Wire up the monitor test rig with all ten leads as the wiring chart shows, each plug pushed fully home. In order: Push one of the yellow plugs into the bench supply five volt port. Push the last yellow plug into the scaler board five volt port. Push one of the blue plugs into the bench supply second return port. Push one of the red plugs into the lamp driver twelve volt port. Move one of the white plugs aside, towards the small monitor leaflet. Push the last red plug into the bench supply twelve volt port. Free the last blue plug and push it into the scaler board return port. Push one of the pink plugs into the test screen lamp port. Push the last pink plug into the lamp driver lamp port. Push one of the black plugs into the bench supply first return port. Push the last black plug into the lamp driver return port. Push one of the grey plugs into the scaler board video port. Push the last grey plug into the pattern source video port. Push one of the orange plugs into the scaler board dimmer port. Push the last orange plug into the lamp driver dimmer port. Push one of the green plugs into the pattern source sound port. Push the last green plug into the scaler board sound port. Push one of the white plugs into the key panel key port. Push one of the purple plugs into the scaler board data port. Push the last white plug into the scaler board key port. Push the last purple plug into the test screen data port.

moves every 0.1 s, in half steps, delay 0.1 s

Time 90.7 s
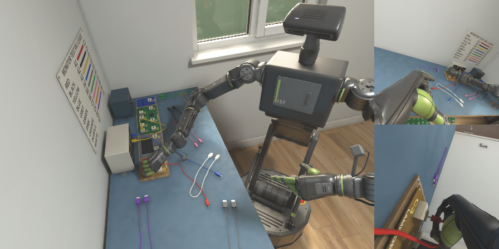C540 R428712424411544509486493401002t517534606i518557609m506545563r490543555l478542550e502676512 L569654365468550581593500537072t515512623i515394624m506457575r490460566l478461560e678647356

R502504504499500502500t504522487i505479485m500500501l500500501
R504510505496500502500t504524485i505477483
R504514505494500501500t504524484
R504518505493500500500
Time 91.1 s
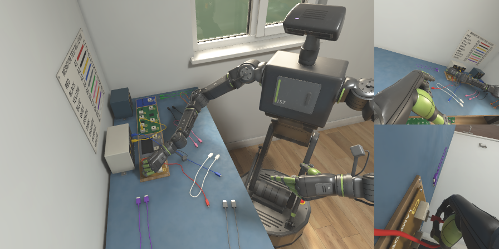C540 R428712424410543509487492401001t517535607i518557609m506545563r490543556l478542551e503677513 L569654365468550581593500537072t515512623i515394624m506457575r490460566l478461560e678647356

R505520503i506477482m500500499r500500499
R505522503496500499500
R504522505
R504522505498500499500
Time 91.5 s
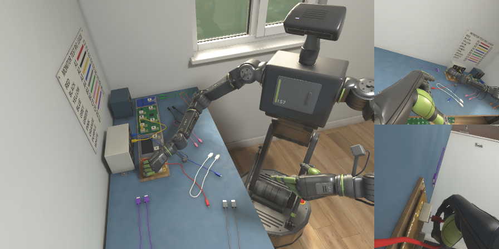C540 R428713424410543506487487402001t515535606i518557609m506545563r490543556l478542551e505679513 L569654365468550581593500537072t515512623i515394624m506457575r490460566l478461560e678647356

hold
hold
hold
hold
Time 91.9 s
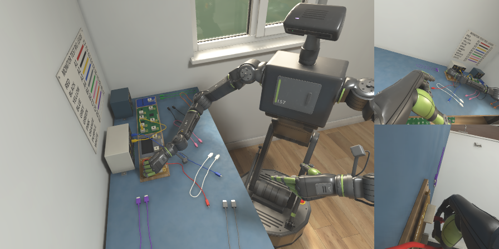C540 R429715424410543506487486402001t514536606i518558610m506545562r490543556l478542551e506681512 L569654365468550581593500537072t515512623i515394624m506457575r490460566l478461560e678647356

R504512505
R504516505
hold
hold
R503508502504500498500
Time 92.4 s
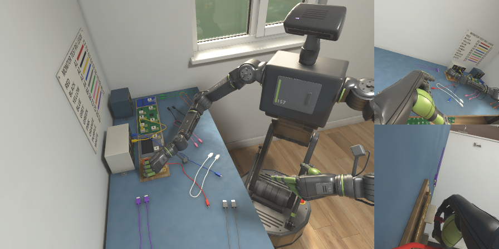C540 R429715424410543506487485402001t514536606i518558610m506545562r490543556l478542551e507681512 L569654365468550581593500537072t515512623i515394624m506457575r490460566l478461560e678647356

R500500503510500497500t508523486i506476481
R500494503512498496500
R499490502511500498500
Rt507522486i505478482l500500499
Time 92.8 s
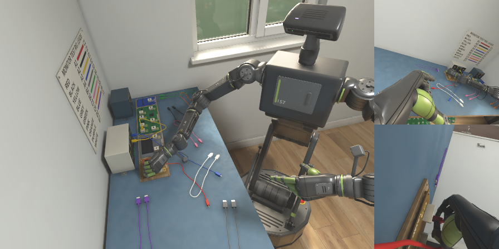C540 R429715424411544508487491401001t515535606i518557610m506545562r490543556l478542551e504678512 L569654365468550581593500537072t515512623i515394624m506457575r490460566l478461560e678647356

R500492503t505518489i504481486
Rt505521487i505479484
R502494501t505523485i505478482l501500500
Rt504519489i504481486
